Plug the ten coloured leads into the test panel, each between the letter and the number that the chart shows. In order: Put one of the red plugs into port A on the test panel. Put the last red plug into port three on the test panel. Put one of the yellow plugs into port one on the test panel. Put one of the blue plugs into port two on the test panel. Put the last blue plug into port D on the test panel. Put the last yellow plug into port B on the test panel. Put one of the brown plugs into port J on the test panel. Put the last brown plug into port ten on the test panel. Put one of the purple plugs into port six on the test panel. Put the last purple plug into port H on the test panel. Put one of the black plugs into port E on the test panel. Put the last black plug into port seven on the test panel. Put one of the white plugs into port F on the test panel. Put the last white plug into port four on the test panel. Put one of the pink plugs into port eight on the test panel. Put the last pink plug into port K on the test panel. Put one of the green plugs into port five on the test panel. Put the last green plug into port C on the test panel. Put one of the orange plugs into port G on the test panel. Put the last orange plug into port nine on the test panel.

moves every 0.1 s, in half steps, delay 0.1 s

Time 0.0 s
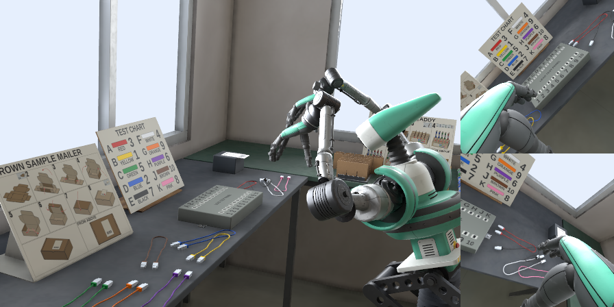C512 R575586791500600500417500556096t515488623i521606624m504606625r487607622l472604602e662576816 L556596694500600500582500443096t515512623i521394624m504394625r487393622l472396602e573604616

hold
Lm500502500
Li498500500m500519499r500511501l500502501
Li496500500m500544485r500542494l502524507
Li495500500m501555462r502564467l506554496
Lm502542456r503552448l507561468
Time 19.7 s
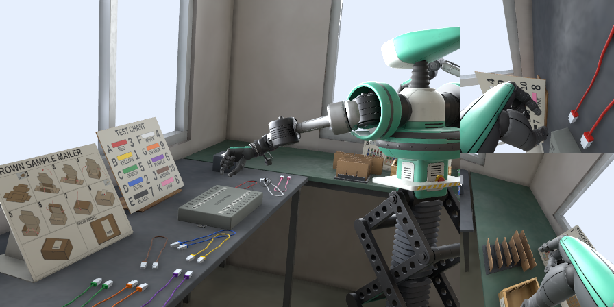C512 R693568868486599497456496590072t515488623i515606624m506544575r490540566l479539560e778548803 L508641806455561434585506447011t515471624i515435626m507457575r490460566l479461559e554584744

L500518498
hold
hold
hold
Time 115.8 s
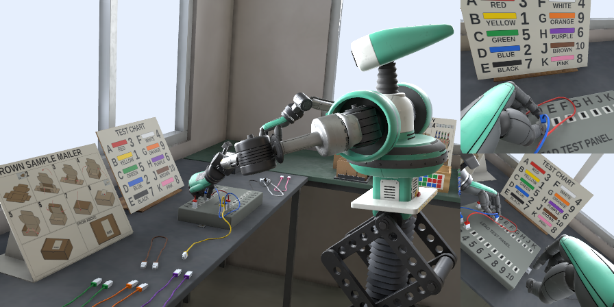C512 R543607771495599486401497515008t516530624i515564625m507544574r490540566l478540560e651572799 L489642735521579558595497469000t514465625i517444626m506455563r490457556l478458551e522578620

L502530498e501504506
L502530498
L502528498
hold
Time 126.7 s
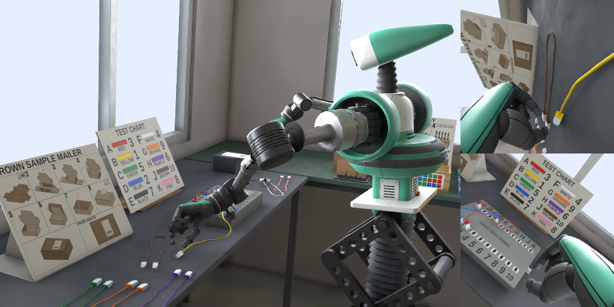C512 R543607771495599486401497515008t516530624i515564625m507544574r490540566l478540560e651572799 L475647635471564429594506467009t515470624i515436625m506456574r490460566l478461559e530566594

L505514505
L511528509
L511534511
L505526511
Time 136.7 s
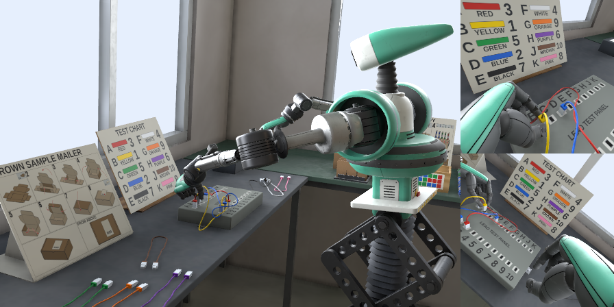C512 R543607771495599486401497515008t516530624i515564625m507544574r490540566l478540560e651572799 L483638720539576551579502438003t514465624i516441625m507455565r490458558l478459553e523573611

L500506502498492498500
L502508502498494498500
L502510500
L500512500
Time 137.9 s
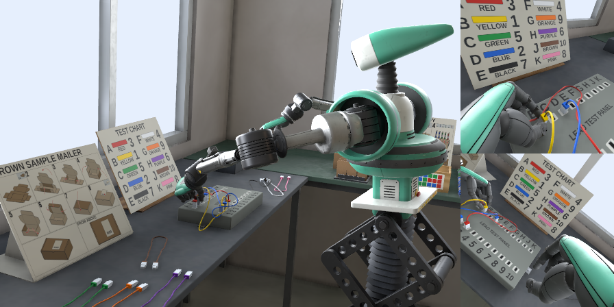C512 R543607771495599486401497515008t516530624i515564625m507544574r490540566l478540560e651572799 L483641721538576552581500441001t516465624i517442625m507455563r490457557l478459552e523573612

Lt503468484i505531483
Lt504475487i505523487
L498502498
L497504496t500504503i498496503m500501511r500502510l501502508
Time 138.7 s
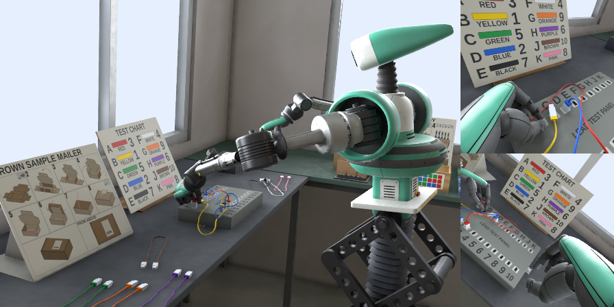C512 R543607771495599486401497515008t516530624i515564625m507544574r490540566l478540560e651572799 L483643720538577552581500441000t515460624i516445626m507457574r490459566l479461559e523574613

Lt499495500i501505499
Lt499493499i501505499
L498500500
Lt499493498
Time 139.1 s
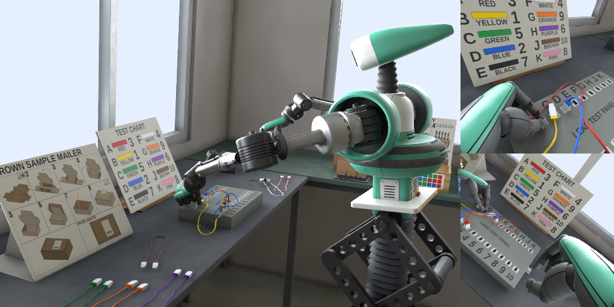C512 R543607771495599486401497515008t516530624i515564625m507544574r490540566l478540560e651572799 L483644720538577552581500441000t516459626i517448626m507456573r490459566l479461559e523575613

L500500500t501482493i503516494m500500499r500500498l500500499
Lt502469486i505528486m500500497r500500497l500500497
Lt504463480i506535479l501500497
L500496500t503466482i502533480r500500498
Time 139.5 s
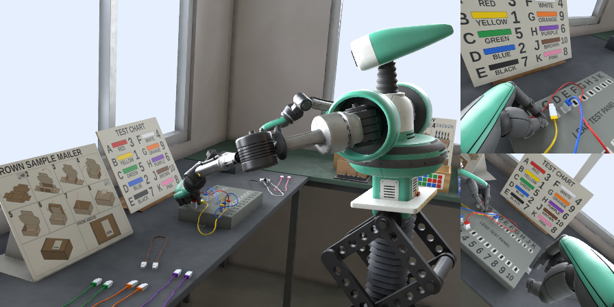C512 R543607771495599486401497515008t516530624i515564625m507544574r490540566l478540560e651572799 L483644720538577552581500441000t516457625i521449626m507456573r490459565l478461558e523575613

L498484498t504480490i503521489r501500500l501500500
L498464498t503501498i499499498m500500502r500500502l500500502
L500440498t503513500i498487500m500500503
L502424500t502513500i498487500r500500502
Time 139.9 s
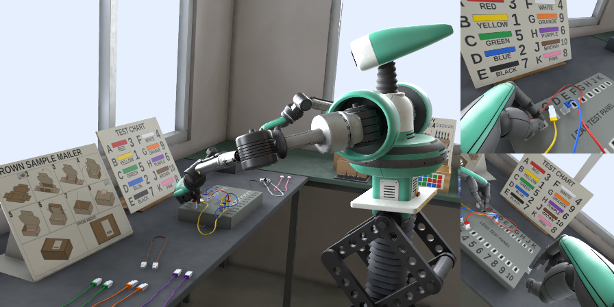C512 R543607771495599486401497515008t516530624i515564625m507544574r490540566l478540560e651572799 L482641720538577552581500441000t513458624i517449625m507456572r490459564l479461557e523573612

L502416500l500500501
L502418500l500500501e500456484
L502434500
L500456500
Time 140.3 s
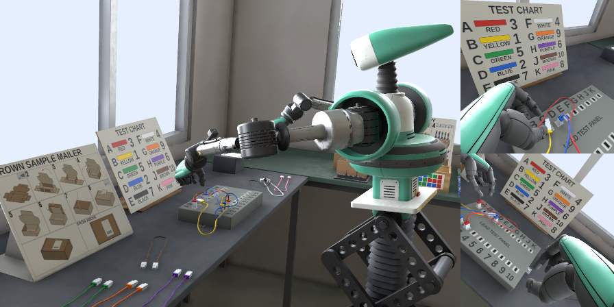C512 R543607771495599486401497515008t516530624i515564625m507544574r490540566l478540560e651572799 L482625720538577552581500441009t514470624i515437625m507456574r490459566l479461559e523565608

L500480500
hold
hold
hold
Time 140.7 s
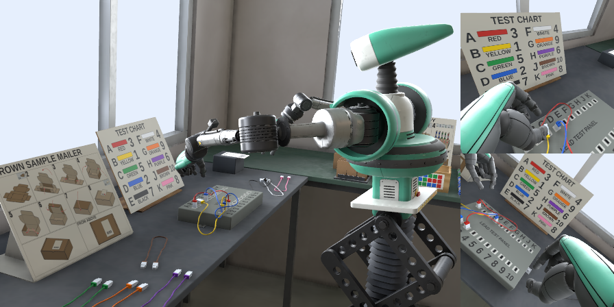C512 R543607771495599486401497515008t516530624i515564625m507544574r490540566l478540560e651572799 L482619720538577552581500441010t515471624i515436625m507456574r490459566l479461559e523562608

R489502491506494501500 L498492480500502502500
R475506477514486500500 L493484457498506502500
R453512458526478499500 L488478422498510504500
R436520446536470500500 L483474397495512505500
R426528434542462503500 L479472376495514507500
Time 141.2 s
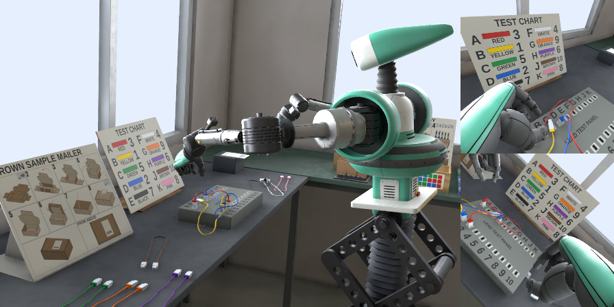C512 R538608768496600495400496506008t516530624i515564625m507544574r490540566l478540560e644574799 L481616712539578549579500438010t515471624i515436625m507456574r490459566l479461559e525562602

R420532428547458508500 L478472368493518507500
R419534425549456512500e405514468 L479474364493520507500e539488442
R417534425549456514500 L479478364493520507500e536484450
R418532427546456518500 L480484373493520507500
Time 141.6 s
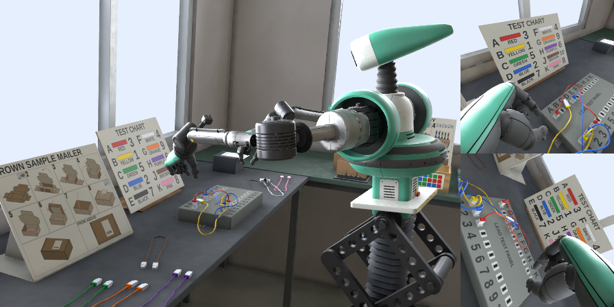C512 R522615754488596525403494476008t516530624i515564625m507544574r490540566l478540560e624579793 L477611686539582542572501430010t515471624i515436625m507456574r490459566l479461559e534561588

R419532425546456522500 L480490387493518507500
R420532428543456528500 L487492414495514505500
R420534430541454529500 L491494442496510503500
R424536434536456531500e459520457 L496496471
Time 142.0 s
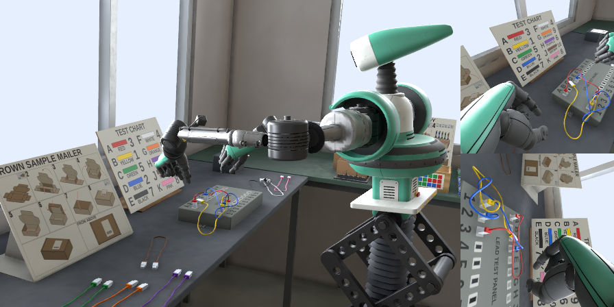C512 R507620742468584545414494450008t516530624i515564625m507544574r490540566l478540560e609582784 L474609664539586534564502423010t515471624i515436625m507456574r490459566l479461559e539559581

R429538439534458532500e465522457
R443542453527466528500
R460546465518476520500
R478546483509486511500
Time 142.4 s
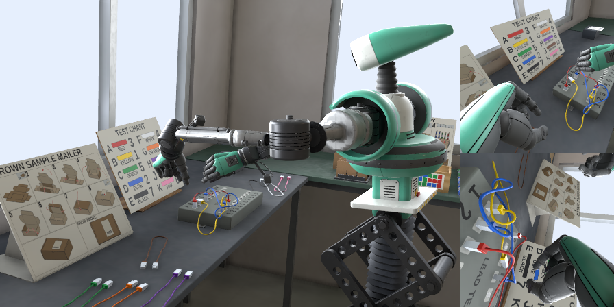C512 R489627728437560549435494424008t516530624i515564625m507544574r490540566l478540560e601586775 L473609659539586532561501421010t515471624i515436625m507456574r490459566l479461559e540559581

R493542493
R502526502
R502510500
hold
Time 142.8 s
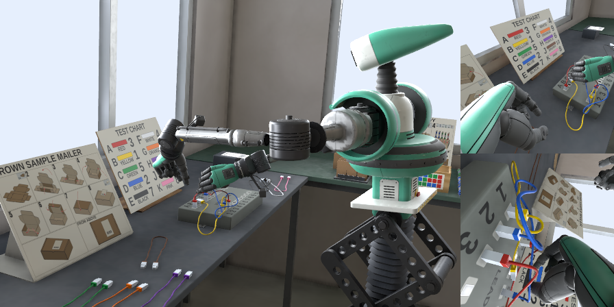C512 R486635725431554547440494420008t516530624i515564625m507544574r490540566l478540560e600591772 L473609659539586531561501421010t515471624i515436625m507456574r490459566l479461559e540559581

hold
R498514498502500502500
R498528498504502502500
R499534496502502502500
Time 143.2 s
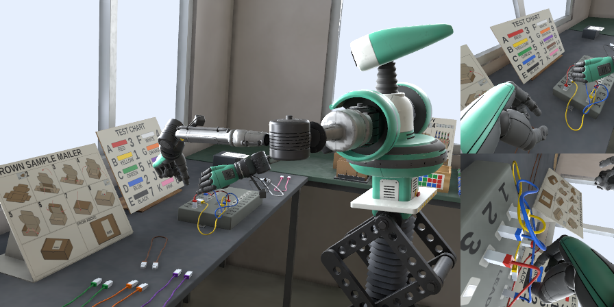C512 R486636725430554548441494420008t516530624i515564625m507544574r490540566l478540560e601592771 L473609659539586531561501421010t515471624i515436625m507456574r490459566l479461559e540559581

R498530498
R500530498500500502500t499499501
R502526500
R502516500
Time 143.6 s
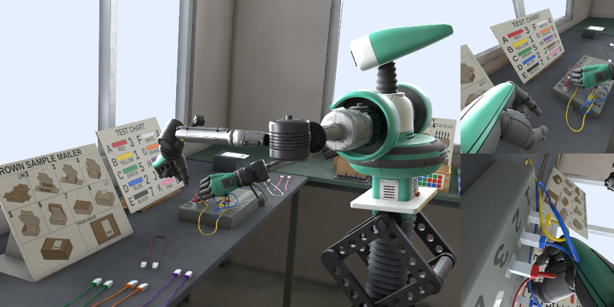C512 R486642724430553549440494420008t515530624i515564625m507544574r490540566l478540560e601597768 L473609659539586531561501421010t515471624i515436625m507456574r490459566l479461559e540559581

hold
Rt503500500
R502504502
Rt503504500i500497500
Rt503506500i501495500
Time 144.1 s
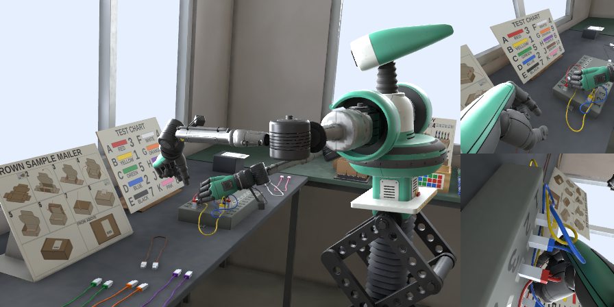C512 R486644724430553549440494420009t512530624i515564625m507544574r490540566l478540560e601598767 L473609659539586531561501421010t515471624i515436625m507456574r490459566l479461559e540559581

R503504504
Rt503507500i501494500
R503506504t502506500i501494500
Rt502501500
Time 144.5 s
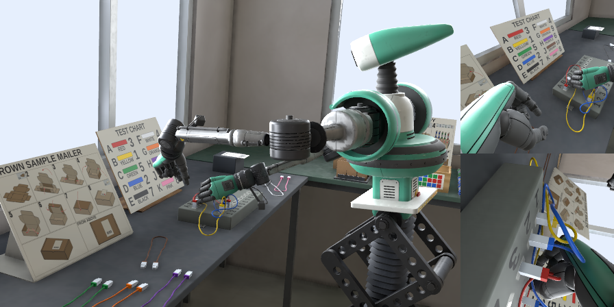C512 R486644724430552549440494420003t513534625i515561626m507544574r490540566l478540560e602598767 L473609659539586531561501421010t515471624i515436625m507456574r490459566l479461559e540559581

Rt503509497i502490497
Rt503515496i502484495m500500497r500500497l500500498
R501504504t503519494i503481493l501500497
R503494504m500500497r500500497
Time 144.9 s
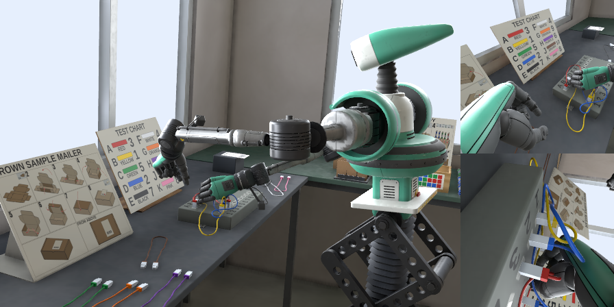C512 R486644724430552549440494420001t513536625i515559626m507544574r490540565l478540559e602598767 L473609658539586532561501421010t515471624i515436625m507456574r490459566l479461559e540559581

R502484502m500500497r500500497l501501498
R500476502m500500497r500500497l501500498
R500476500t503513496i502486495m500500497l500500498
R502484500t503509497i502490497m500500497r500500497l500500498
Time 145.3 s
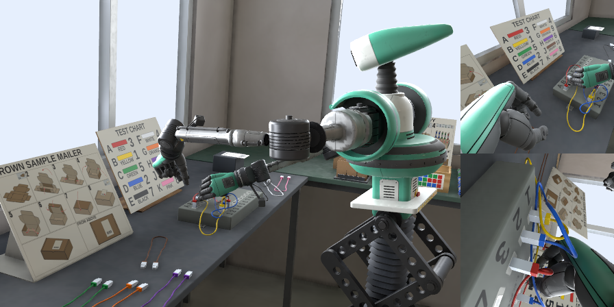C512 R486641725430553549440494420000t513536625i516559626m507544569r490540561l479540556e602597769 L473609659539586531561501421010t515471624i515436625m507456574r490459566l479461559e540559581

Rm500500497l500500498
Rm500500497r500501498l500501498
hold
R500496500
R500478500r500502500
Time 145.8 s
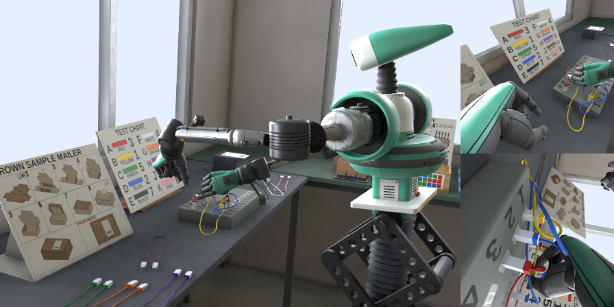C512 R486639725430552549440494420001t514535625i516559626m507544565r490541558l478541553e602596769 L473609659539586531561501421010t515471624i515436625m507456574r490459566l479461559e540559581

R500458500500502500500e490470513
R496436500491510491500e480456512
R494426497480522481500e471452502
R493434495469532474500i501489497e463458489
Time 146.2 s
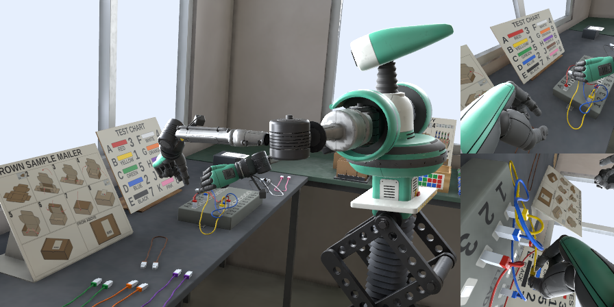C512 R486632725432555550438493422001t514535625i516559626m507544565r490542558l478541553e600591771 L473608659539586531561501421010t515471624i515436625m507456574r490459566l479461559e540559581

R493454495464538467500t502512497i502488496r500500499
R491472495458540467500t501511497i501489496m500501499l500501499
R490480497455542470500t501510497i501490497
R492492499453542474500t502511497i501491497
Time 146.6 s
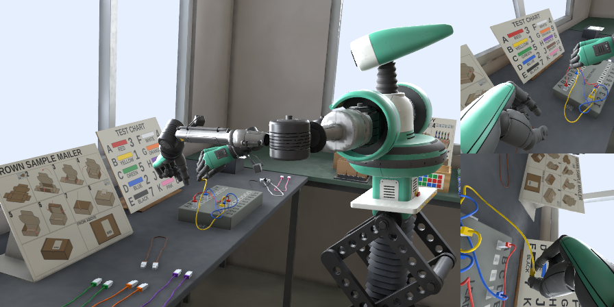C512 R486623724459578547419492442001t514535625i516558626m507544565r490542558l478541552e593584767 L473609659539586531561501421010t515471624i515436625m507456574r490459566l479461559e540559581

R492500501453542476500m500499501
R494506501450542480500l501499501
R494504503449542486500
R495504505449542490500
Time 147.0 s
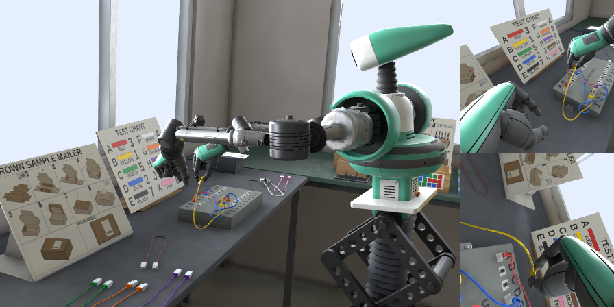C512 R485623723486596525405493471001t514535625i516558626m507544565r490542557l478542552e589584761 L473609659539586531561501421010t515471624i515436625m507456574r490459566l479461559e540559581

R498504504448542494500
R498504504448542498500
R500506504447542502500
R500510504447542505500e527536509
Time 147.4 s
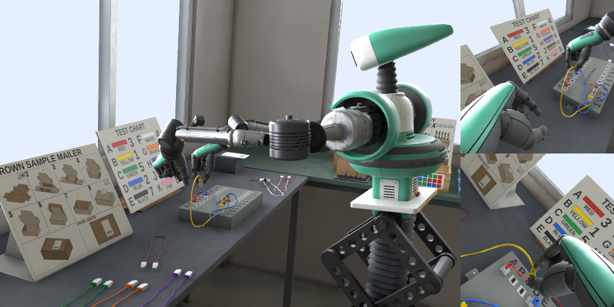C512 R485624723494599491400495503001t514535625i516558626m507544565r490542557l479541553e590588759 L473609659539586531561501421010t515471624i515436625m507456574r490459566l479461559e540559581

R501514504449542508500
R501522504455538508500
R502532500463532509500
R502538500477518507500
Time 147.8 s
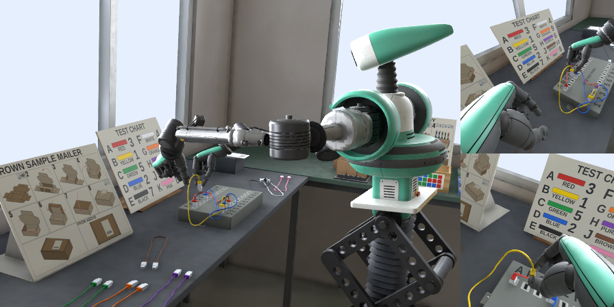C512 R484626722485591462405497530001t514535625i516558626m507544565r490542557l479541553e596597761 L473609659539586531561501421010t515471624i515436625m507456574r490459566l479461559e540559581

R502540500492508503500
R500524500
R500510498500500500500
hold
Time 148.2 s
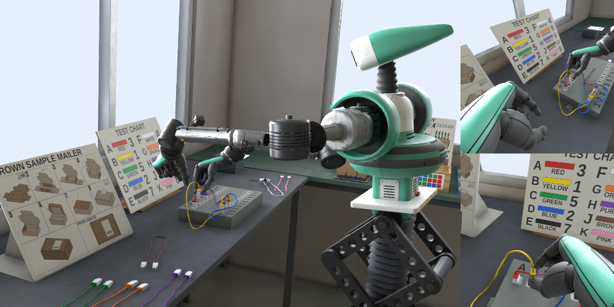C512 R484634722477585452409499541001t514535625i516558626m507544565r490542557l479541553e600602759 L473609659539586531561501421010t515471624i515436625m507456574r490459566l479461559e540559581

hold
hold
hold
R502506500504506502500
R504512499505512507500
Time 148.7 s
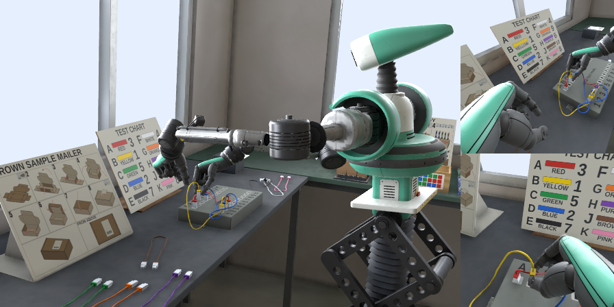C512 R484634722477585452409499541001t514535625i516558626m507544565r490542557l479541553e600602759 L473609659539586531561501421010t515471624i515436625m507456574r490459566l479461559e540559581

R504516497505512509500i501490497
R502516496503510508500i501491497
R502510498
hold
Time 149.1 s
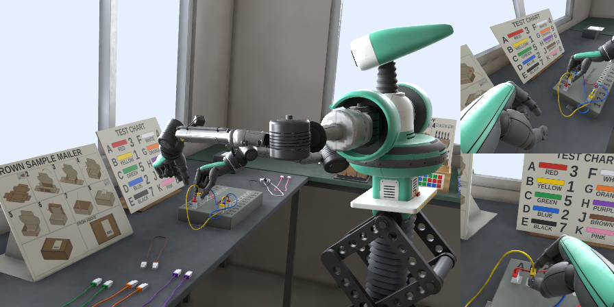C512 R484637721469585457413493548001t514535625i516558626m507544565r490542557l479541553e602605758 L473609659539586531561501421010t515471624i515436625m507456574r490459566l479461559e540559581

R500500500
hold
hold
R500502500502498500500
R500504500502494502500
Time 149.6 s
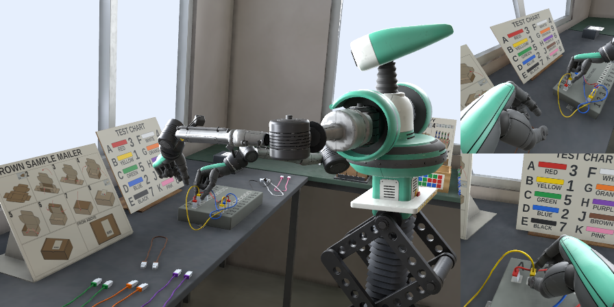C512 R484637721469585457413492548001t514535625i516558626m507544565r490542557l479541553e602606758 L473609659539586531561501421010t515471624i515436625m507456574r490459566l479461559e540559581

R500508500
R500510502
R500512500
R500514500t502512497i502489497
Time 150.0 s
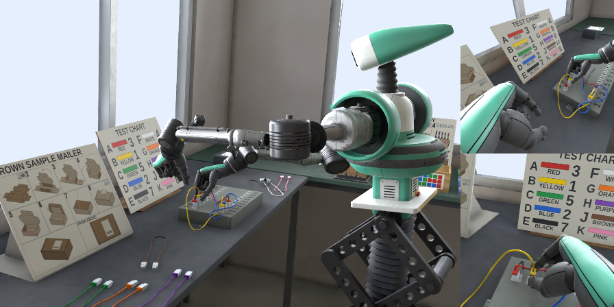C512 R484638721469585457412491546001t514535625i516558626m507544565r490542557l479541552e603606758 L473609659539586531561501421010t515471624i515436625m507456574r490459566l479461559e540559581

R500514500t502513496i502487496m500501499l500501499
Rt501515495i502486495m500501498r499501499
R500512500t501516495i502484495
Rt502517494i503483494
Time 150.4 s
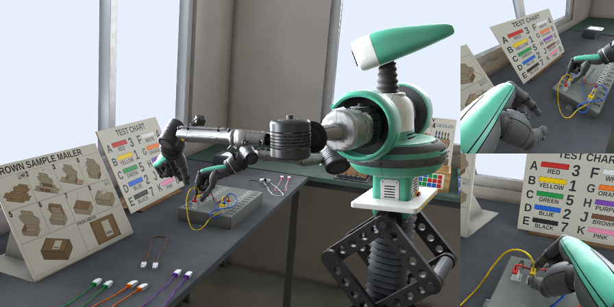C512 R484639721468585457412491546001t515536625i516558626m507545564r490543557l479542551e603606758 L473608659539587531561501421010t515471624i515436625m507456574r490459566l479461559e540559581

Rt503521492i504479492 L498500500
Rt504530487i506471486
Rt504533485i505467483
R500512498r500500499
